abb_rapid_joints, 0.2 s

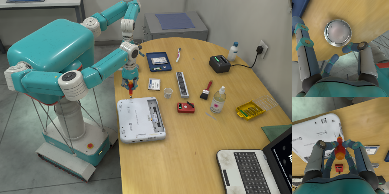R joints 109 25 -71 77 102 -94 9, 477 19 880, 1 3 -100, 40 92 3, 17, tips 0 -15 121, 14 0 122, 0 14 122, -16 0 122. L joints 88 91 -63 142 -72 87 17, 312 288 837, 0 0 -100, 58 -82 0, 17, tips 0 15 111, 93 0 111, 0 -15 112, -96 0 108. Torso joints 250. Base. Camera 921 -764 1674, -30 65 -69, 90 44 3
T_ROB_R: MoveAbsJ [109.5,25.2,-71.2,77.0,101.7,-94.3,9.2], vmax, fine, tool0;
T_ROB_R: g_MoveTo 16.6;
T_ROB_R: Set_thumb [0.0,-15.5,121.5];
T_ROB_R: Set_index [14.0,0.0,122.1];
T_ROB_R: Set_middle [0.0,14.5,122.1];
T_ROB_R: Set_ring [-16.2,0.0,122.0];
T_ROB_L: MoveAbsJ [88.0,91.0,-63.0,142.2,-72.1,86.8,17.1], vmax, fine, tool0;
T_ROB_L: g_MoveTo 16.8;
T_ROB_L: Set_thumb [0.0,15.0,111.3];
T_ROB_L: Set_index [93.3,0.0,111.2];
T_ROB_L: Set_middle [0.0,-15.2,111.6];
T_ROB_L: Set_ring [-96.4,0.0,108.3];
Set_torso [250.1];
Set_base [0.0,0.0,0.0];

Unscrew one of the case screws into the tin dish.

T_ROB_R: MoveAbsJ [111.0,25.0,-73.5,76.2,103.1,-93.2,38.1], vmax, fine, tool0;
T_ROB_R: g_MoveTo 1.9;
T_ROB_R: Set_thumb [0.0,14.4,98.5];
T_ROB_R: Set_index [-24.9,7.0,86.1];
T_ROB_R: Set_middle [5.0,-25.5,85.1];
T_ROB_R: Set_ring [22.7,8.0,88.1];
T_ROB_L: MoveAbsJ [87.9,91.0,-63.0,142.2,-72.2,86.7,17.1], vmax, fine, tool0;
T_ROB_L: g_MoveTo 16.5;
T_ROB_L: Set_index [96.5,0.0,108.1];
T_ROB_L: Set_middle [0.0,-15.3,111.3];
T_ROB_L: Set_ring [-96.5,0.0,108.1];
